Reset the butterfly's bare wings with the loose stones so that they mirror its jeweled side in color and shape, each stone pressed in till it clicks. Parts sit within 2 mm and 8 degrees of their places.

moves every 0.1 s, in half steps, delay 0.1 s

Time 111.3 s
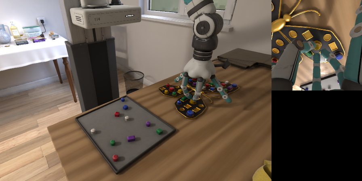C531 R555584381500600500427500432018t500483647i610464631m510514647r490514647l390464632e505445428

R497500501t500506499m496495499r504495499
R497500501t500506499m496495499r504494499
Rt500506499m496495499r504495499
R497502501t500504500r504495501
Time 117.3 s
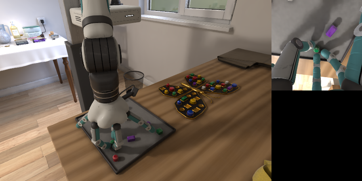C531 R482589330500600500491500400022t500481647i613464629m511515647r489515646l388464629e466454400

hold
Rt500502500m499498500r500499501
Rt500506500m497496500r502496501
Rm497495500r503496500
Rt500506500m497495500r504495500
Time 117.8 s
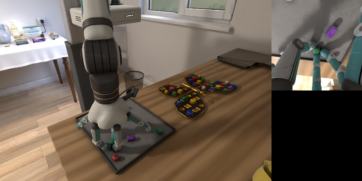C531 R482589330500600500491500400017t500484647i613464629m510513647r490514647l388464629e466454400

Rt500506499m497495499r504495499
Rt500502499m499498499r501498499
Rt500502498i498500502m498498498r501498498l502501502
Ri497501503l503501503
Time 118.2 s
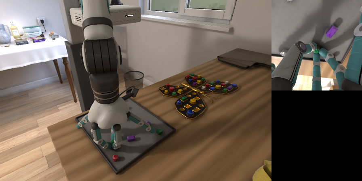C531 R482589330500600500491500400012t500486648i613464629m508511648r491512648l388464629e466454400

Ri496501503l504501503
Ri498500501m499499499l503501503
hold
R499496502i499500501r502499499l501500501
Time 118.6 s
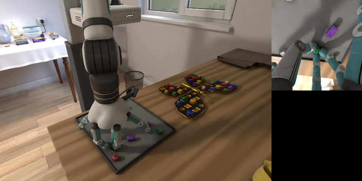C531 R482589330500600500491500400012t500486647i609465632m508511647r491511647l391465632e466454400

R499490502
R499482502
R499478502
R503474503
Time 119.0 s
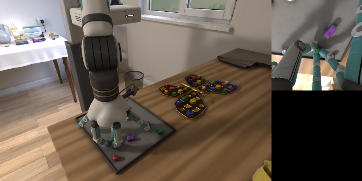C531 R482587330500600500491500400012t500486647i608465633m508511647r492512647l392465634e466453401

R522472514
R545470527
R570472540
R585476551
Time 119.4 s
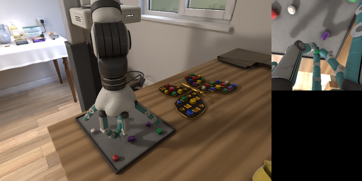C531 R489581334500600500491500400012t500486647i608465634m508511647r492512647l392465633e468448404

R593484557
R594492555
R594498555
R594498555
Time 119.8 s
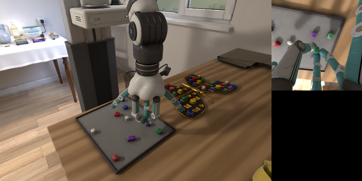C531 R509579345499600500491500400012t500486647i608465634m508511647r492512647l392465633e478443410

R594498555501500498500
R594498555
R594498555
R594498555m499498499r500498499l501500500
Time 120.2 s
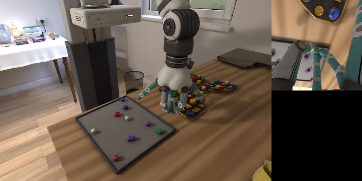C531 R530579357500600500491500400012t500486647i608465634m508511647r492512647l392465633e489443416

R594502555
R591506556
R583512550
R571518542
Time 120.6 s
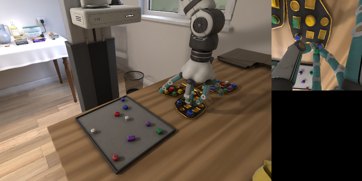C531 R551580369499600500491500400012t500486647i608465634m508511647r491512647l393465634e500446422

R553522532
R537518521
R517510512
hold
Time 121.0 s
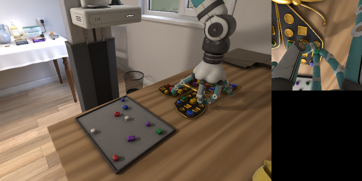C531 R562585375500600500491500400012t500486647i608465634m508511647r491512647l393465634e507451425

hold
hold
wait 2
R496498498
Rr502499499
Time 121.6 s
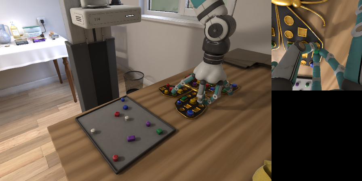C531 R562585375500600500491500400012t500486647i608465634m508511647r491512647l393465634e507451426

R496498498
hold
hold
hold
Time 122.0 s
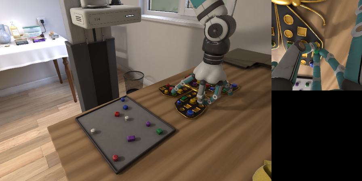C531 R561585375500600500491500400012t500486647i608465634m508511647r492512647l393465634e507452425

R496506500
R496516500
R497516501
R497510501
R497506501
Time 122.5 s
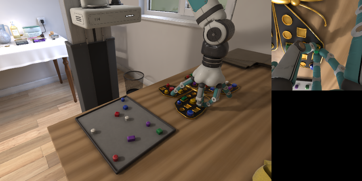C531 R561588375500600500491500400012t500486647i608465634m508511647r492512647l393465634e508453425

R497506501
hold
hold
hold
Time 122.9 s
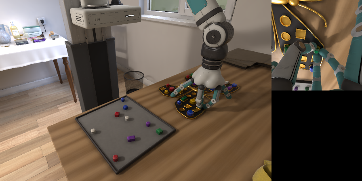C531 R561589375500600500491500400012t500486647i608465634m508511647r492512647l393465634e508454425

Rt500501500m499499500r500499500
Rt500501500m500499500r500499500
Rt500499500m500501500r500501500
Rm501501500r500501500
Rt500498500r499501500
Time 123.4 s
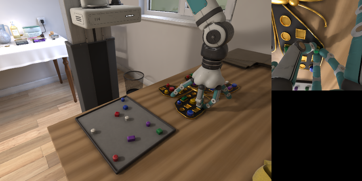C531 R561589375500600500491500400013t500486647i608465634m509511647r491512647l393465634e508454425

Rt500498500m501502500r499502500
Rt500496500m502503500r498503500
Ri503499498r498502500l497499498
Ri504499497l496499497
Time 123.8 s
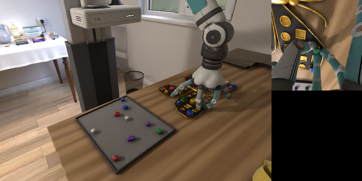C531 R561589375500600500491500400019t500483647i608465634m510514647r490514647l393465634e508454425

Ri504499497l496499497
R497490501l497499498
R497478501
R497474501t500505499i502500498m497496499r503496499l499500499
